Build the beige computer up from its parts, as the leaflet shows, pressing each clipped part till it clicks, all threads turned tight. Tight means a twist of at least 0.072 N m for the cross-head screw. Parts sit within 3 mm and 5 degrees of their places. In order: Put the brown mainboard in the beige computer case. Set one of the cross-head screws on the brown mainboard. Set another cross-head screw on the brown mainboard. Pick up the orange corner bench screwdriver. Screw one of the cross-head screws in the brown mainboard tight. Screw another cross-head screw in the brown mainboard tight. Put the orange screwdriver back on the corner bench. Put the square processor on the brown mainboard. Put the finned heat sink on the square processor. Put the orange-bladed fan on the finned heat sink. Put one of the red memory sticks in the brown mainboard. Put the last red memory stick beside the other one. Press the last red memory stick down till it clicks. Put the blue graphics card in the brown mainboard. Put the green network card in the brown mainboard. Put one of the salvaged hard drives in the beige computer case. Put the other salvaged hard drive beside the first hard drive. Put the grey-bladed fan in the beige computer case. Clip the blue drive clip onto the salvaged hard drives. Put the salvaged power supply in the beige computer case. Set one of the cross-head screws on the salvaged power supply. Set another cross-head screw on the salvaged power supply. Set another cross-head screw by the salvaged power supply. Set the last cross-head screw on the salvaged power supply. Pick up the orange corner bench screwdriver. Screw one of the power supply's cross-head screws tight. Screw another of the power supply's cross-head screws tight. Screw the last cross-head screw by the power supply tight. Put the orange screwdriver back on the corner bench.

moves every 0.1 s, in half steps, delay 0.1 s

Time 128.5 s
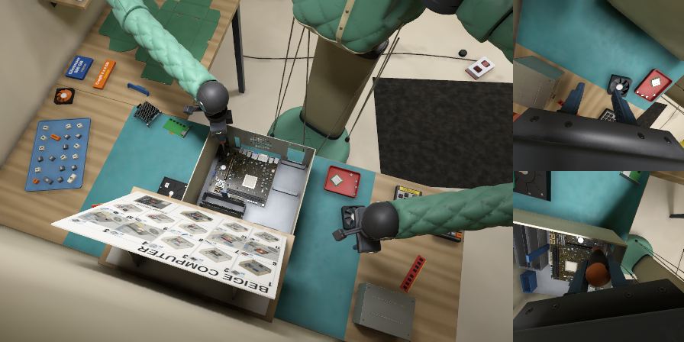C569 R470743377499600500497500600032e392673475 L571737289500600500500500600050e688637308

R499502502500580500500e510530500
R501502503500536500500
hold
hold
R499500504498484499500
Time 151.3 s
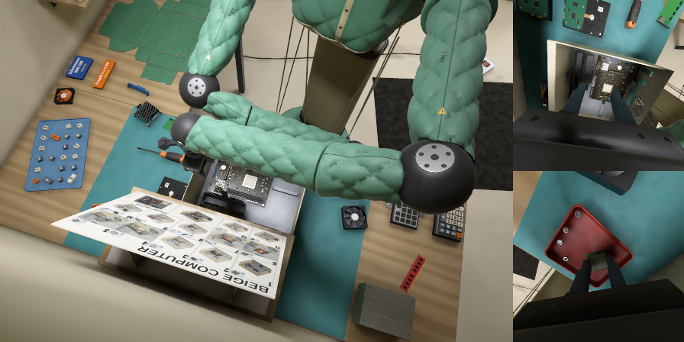C569 R573779349500600499420500440029e460695393 L463718337500600500530500596046e571617296

R467400502500512500500 L559414460e572458486
R456386501500514500500e443442505 L557412459e573462489
R449386504500516500500e444442508 L553416461e572468491
R446388502500518500500e443444512 L548420465e568472493
R438394502500522500500 L545430470e558478496
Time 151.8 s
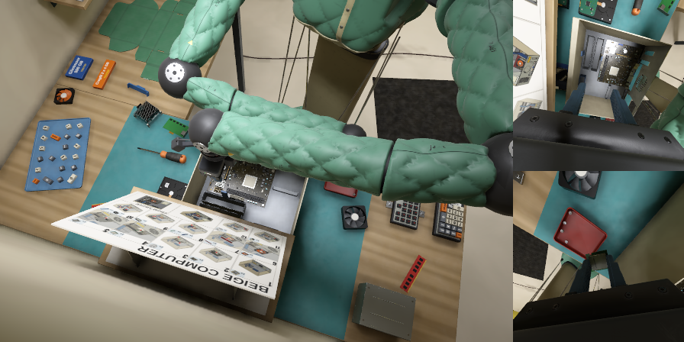C569 R563752349500600499413500450029e449682393 L478696326499600500530500595046e592604293

R425414500502528501500 L532452481
R406440499502536501500 L517472490
R389472500500544500500 L507488497
R384504501500548500500
R384526501500548500500e433512578
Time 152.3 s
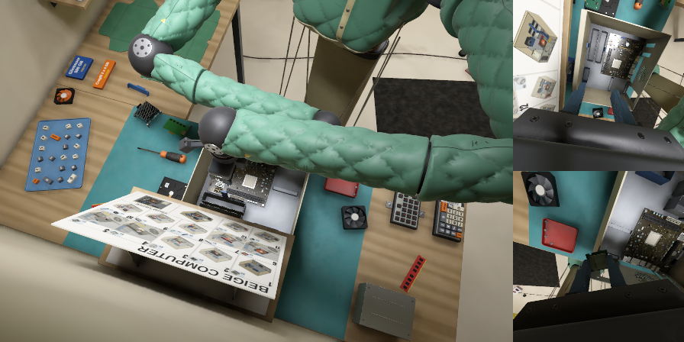C569 R540737348500600499402500480029e430673404 L484687321500600501530500595046e603599292

R389534500500546500500e441514576
R392546499500542500500e448520576
R399556499500534500500e458526573
R403570500500528500500e467528567
R408576500499522502500e473528561
